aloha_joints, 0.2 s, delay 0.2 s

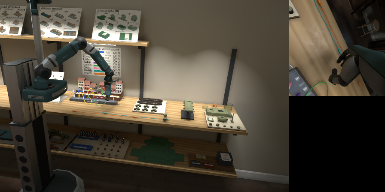R joints -48 51 92 48 121, 390 401 108, -28 46 -84, 17 -84 -52, 13, tips 18 27 107, 17 66 108, 7 44 75. Torso joints 787. Base. Camera 963 -1371 822, -13 93 -35, 99 15 4
[-0.840, 0.892, 1.601, 0.832, 2.104, 0.13, 0.018, 0.027, 0.107, 0.017, 0.066, 0.108, 0.007, 0.044, 0.075, 0.787, 0.000, 0.000, 0.000]

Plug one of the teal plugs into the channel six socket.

[-0.821, 1.077, 1.367, 1.223, 2.456, 0.13, 0.018, 0.027, 0.107, 0.017, 0.067, 0.107, 0.007, 0.044, 0.075, 0.787, 0.000, 0.000, 0.000]
